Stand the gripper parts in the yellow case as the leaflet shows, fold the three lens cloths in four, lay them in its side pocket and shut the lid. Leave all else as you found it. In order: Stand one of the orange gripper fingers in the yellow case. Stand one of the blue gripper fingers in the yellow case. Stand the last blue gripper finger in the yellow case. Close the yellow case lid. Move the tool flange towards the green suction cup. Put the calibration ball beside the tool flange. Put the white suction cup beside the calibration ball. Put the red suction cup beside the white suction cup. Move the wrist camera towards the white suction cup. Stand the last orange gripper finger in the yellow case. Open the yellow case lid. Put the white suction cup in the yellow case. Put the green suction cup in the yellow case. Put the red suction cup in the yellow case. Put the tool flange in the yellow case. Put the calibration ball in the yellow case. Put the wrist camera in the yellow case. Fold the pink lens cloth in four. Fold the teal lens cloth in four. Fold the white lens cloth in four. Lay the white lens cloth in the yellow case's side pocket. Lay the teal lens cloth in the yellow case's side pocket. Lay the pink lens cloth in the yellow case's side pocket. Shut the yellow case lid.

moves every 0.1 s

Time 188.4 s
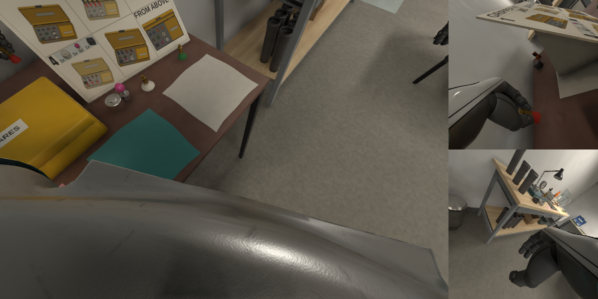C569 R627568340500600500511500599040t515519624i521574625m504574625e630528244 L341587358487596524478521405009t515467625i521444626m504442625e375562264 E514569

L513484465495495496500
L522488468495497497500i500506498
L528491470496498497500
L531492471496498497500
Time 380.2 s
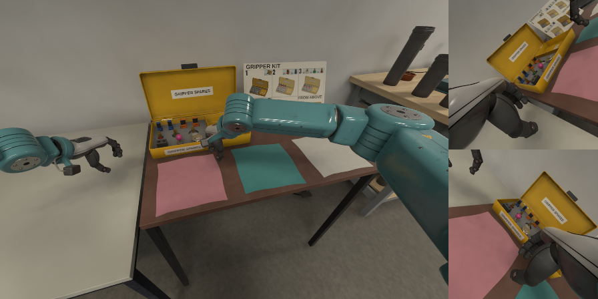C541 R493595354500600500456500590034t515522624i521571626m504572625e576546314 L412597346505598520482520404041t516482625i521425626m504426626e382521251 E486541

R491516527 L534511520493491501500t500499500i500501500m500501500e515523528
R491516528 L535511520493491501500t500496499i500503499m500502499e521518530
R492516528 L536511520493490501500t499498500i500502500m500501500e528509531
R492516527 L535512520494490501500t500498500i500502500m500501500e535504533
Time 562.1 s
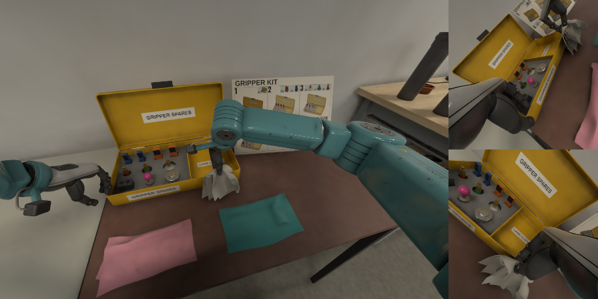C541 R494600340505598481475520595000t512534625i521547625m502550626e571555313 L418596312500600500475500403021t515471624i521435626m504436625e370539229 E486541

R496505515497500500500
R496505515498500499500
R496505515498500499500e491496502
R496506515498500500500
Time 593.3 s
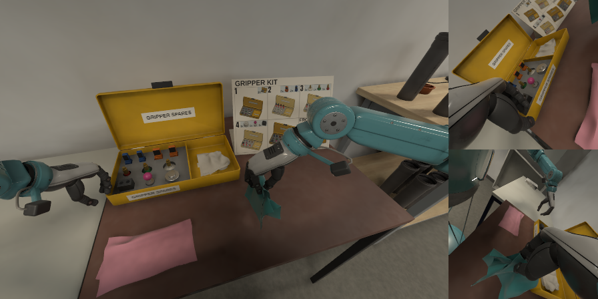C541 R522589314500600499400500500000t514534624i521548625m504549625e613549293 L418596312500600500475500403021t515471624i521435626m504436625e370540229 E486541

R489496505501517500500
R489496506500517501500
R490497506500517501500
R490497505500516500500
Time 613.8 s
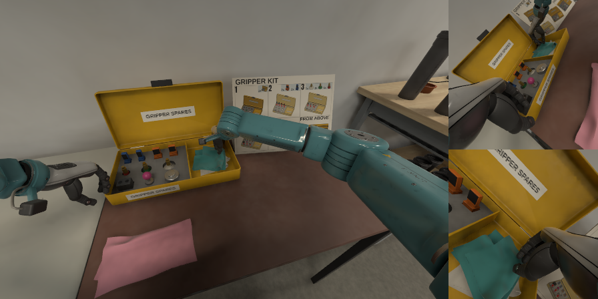C541 R494609374499600505474495596012t515533624i521560625m504560625e566559313 L418594312500600500475500403021t515471624i521435626m504436625e370539229 E486541

R501505501
R501506500
R501506501
R501506501
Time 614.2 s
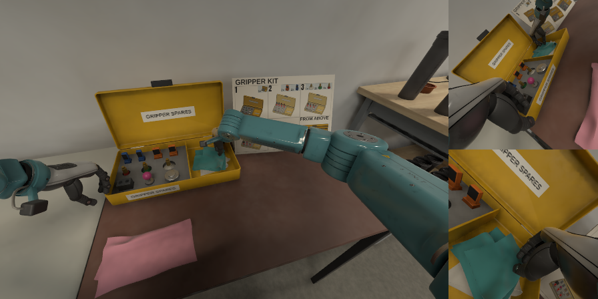C541 R495612375499600505474494597012t515533624i521560625m504560625e566560313 L418594312500600500475500403021t515471624i521435626m504436625e370539229 E486541

R501506500
R501505500
R501505501
R500506501
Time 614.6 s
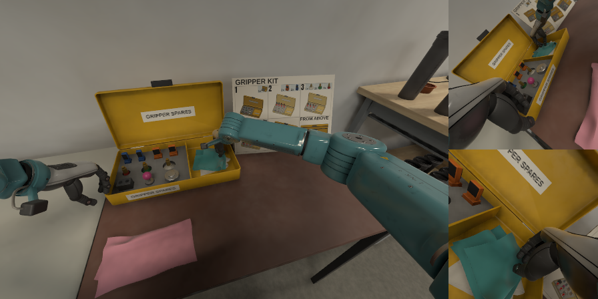C541 R495614375499600506474494597012t515534624i521560625m504561625e566561313 L418594312500600500475500403021t515471624i521435626m504436625e370539229 E486541

R500507500
R501507500
R501507500
R500500500i501501501
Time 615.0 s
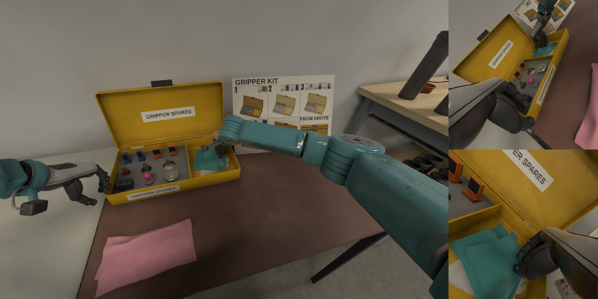C541 R495616375499600506474494596011t515534624i521560625m504560625e565562312 L418594312500600500475500403021t515471624i521435626m504436625e370539229 E486541

hold
hold
hold
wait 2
R500495500
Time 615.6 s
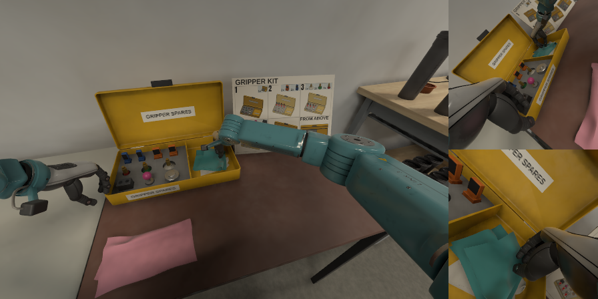C541 R495615375499600506474494597011t515534624i522560625m504560625e565562312 L418594312500600500475500403021t515471624i521435626m504436625e370539229 E486541

R500489500
R500483500499500500500i500501500
R500479500
R500477497500498500500
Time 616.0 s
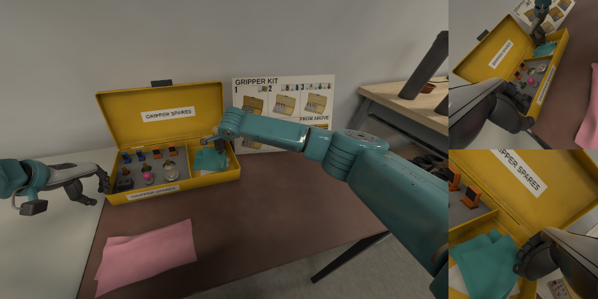C541 R495609375499600505474495597012t515533624i522561626m504561625e566559313 L418594312500600500475500403021t515471624i521435626m504436625e370539229 E486541

R499479493499497500500
R498480490499496500500i500499500
R498483488499494500500
R499485487499493500500
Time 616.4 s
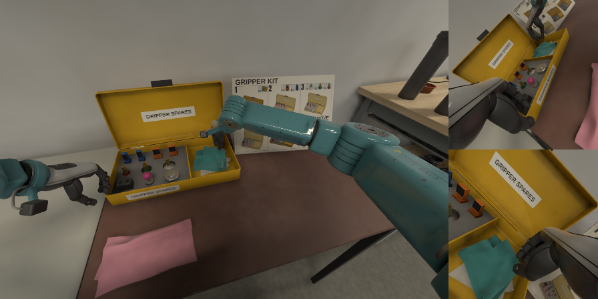C541 R494600371499600504468496595012t515533624i522560626m504561625e569556313 L418594312500600500475500403021t515471624i521435626m504436625e370539229 E486541

R498487487499494500500
R498490490499496499500
R499493493499497499500
R500496496500498500500
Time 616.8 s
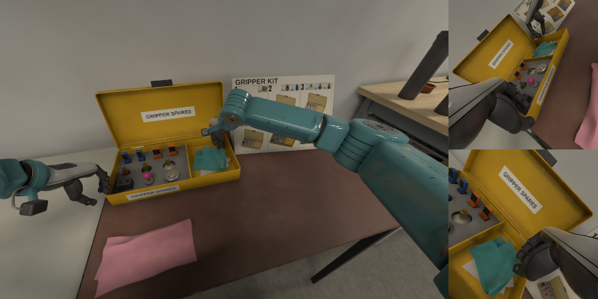C541 R494596367499600503462497592012t515533624i522560626m504561625e571554314 L418594312500600500475500403021t515471624i521435626m504436625e370539229 E486541

R500499499
hold
hold
hold
hold
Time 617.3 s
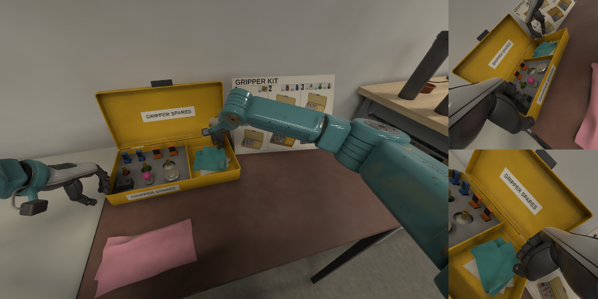C541 R494596366499600503461497592012t515533624i522560626m504561625e571554313 L418594312500600500475500403021t515471624i521435626m504436625e370539229 E486541

hold
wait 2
R496499491500496500500t500498500i500503500m500502500e503496500 L499498502500501500500
R492499480499491500500t500492500i500508500m500508500 L498496504501503500500
R488499472499487499500t500487500i500513500m500513500 L498494505502504499500
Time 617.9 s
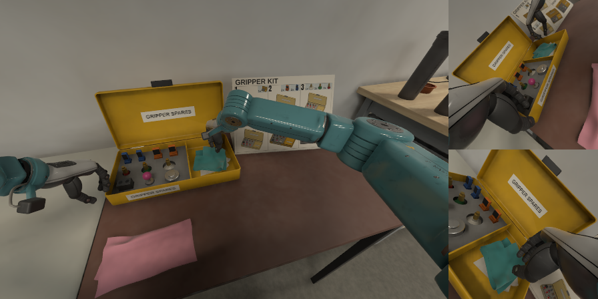C541 R492595361499600502453498588022t515529624i522565626m504566625e572553313 L418593313500600501472501404021t515471624i521435626m504436625e370539229 E486541

R486499467499484499500t500483500i500516500m500516500 L498494506502504499500
R485498464499483500500t500482500i500517500m500517500 L497493507502505499500
R485498463499482500500 L497493508502506499500
R484499463499482499500 L497493508502505499500
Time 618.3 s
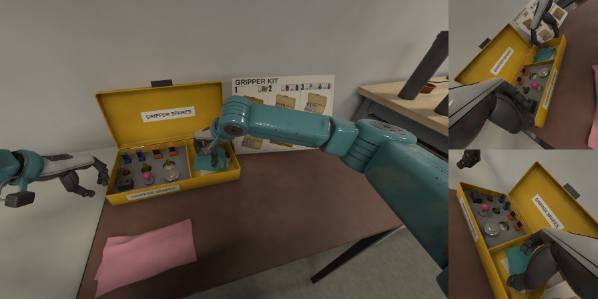C541 R485595345499600502432499574059t515510624i522584626m504584625e574554313 L417590316502600504465504406021t515471624i521435626m504436625e370539229 E486541

R484499463499483499500 L497493507502505499500
R484499464499483500500e496498501 L497493507502505499500
R484500465499483500500 L497493507502505499500
R484501468499483500500 L498493507501505499500
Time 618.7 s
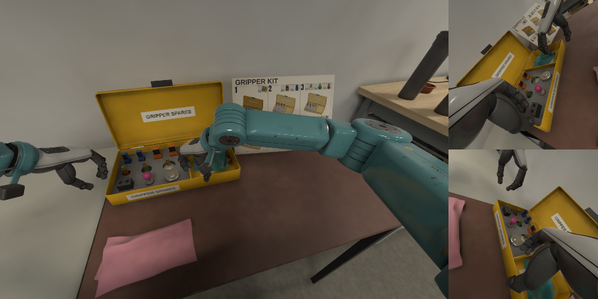C541 R478595330500600501416500555061t515509624i522584626m504585625e572554313 L415587319504600506459507409021t515471624i521435626m504436625e370538230 E486541

R483503470499482500500 L498494507501505499500
R483504471499482500500 L497493507502505499500
R483505472500483500500 L497493507502505499500
R483505472500483500500 L497493507502505499500
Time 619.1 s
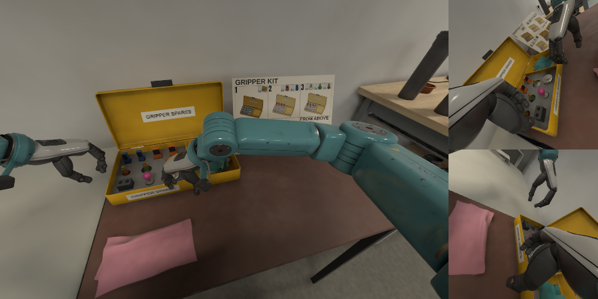C541 R471596318500600501405500531061t515509624i522584626m504585625e568555314 L414584322506599508452510413021t515471624i521435626m504436625e371538232 E486541

R483505473500483500500 L497493508502505499500
R483504473499483500500 L497493508502505499500
R483504473499482500500 L497494507502505499500
R483505472500482500500 L497493507502505499500
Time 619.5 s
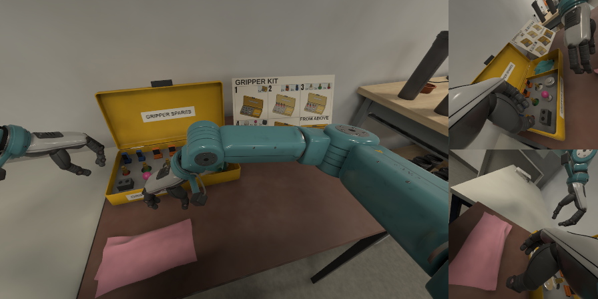C541 R464598306500600500400500505061t515509624i522584626m504585625e561557314 L413581325508599511446513417021t515471624i521435626m504436625e371538234 E486541

R483505472500483500500 L497493507502505500500
R483506472500483500500e479501499 L497493507502505500500
R483509473500483500500e479503498 L497493507502505499500
R484517476500486501500e481509496 L497494506501505499500
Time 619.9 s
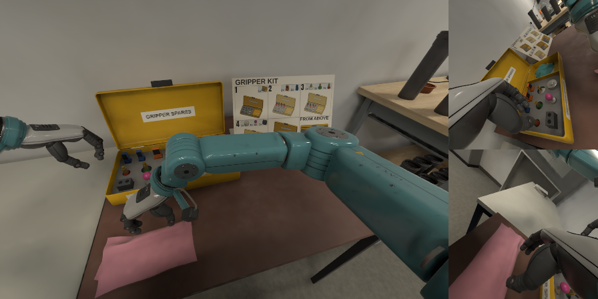C541 R457602294500600501402501480061t515509624i522584626m504585625e552558313 L412578328510599513440516422021t515471624i521435626m504436625e372539236 E486541

R487524480499489501500 L497495506501504499500
R491524486499493501500 L499496505501503500500
R494519491500496501500 L499497503501502500500
R497511496 L499498502
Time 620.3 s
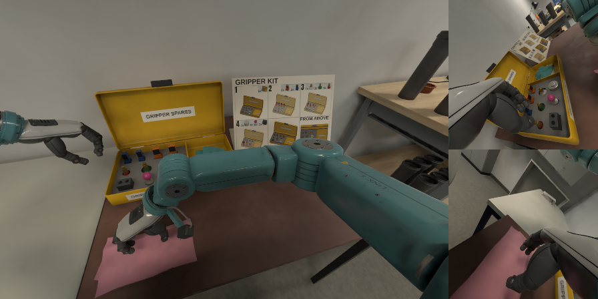C541 R453611289499600500404499471061t515509624i522584626m504585625e547563311 L411577330511598513437517425021t515471624i521435626m504436625e373539238 E486541

hold
hold
hold
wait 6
R500504500
